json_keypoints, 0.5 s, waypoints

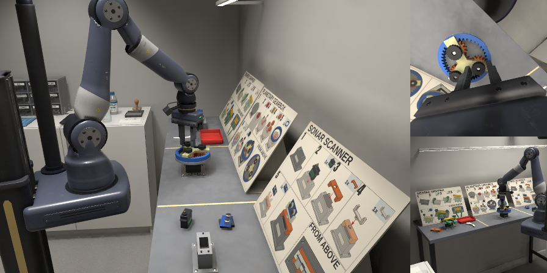R 409 65 103, -1 0 -100, -60 80 0, 37. Base. Camera 71 -1026 529, 33 88 -33, 94 -35 -1
{"arm": {"points": [409.8, 64.8, 222.8, 425.8, 42.1, 102.7, 391.9, 87.4, 102.9]}, "base": [0.0, 0.0, 0.000]}

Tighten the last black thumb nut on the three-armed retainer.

{"arm": {"points": [409.6, 65.4, 223.1, 437.0, 66.7, 102.8, 380.5, 63.3, 103.3]}, "base": [0.0, -0.1, 0.000]}
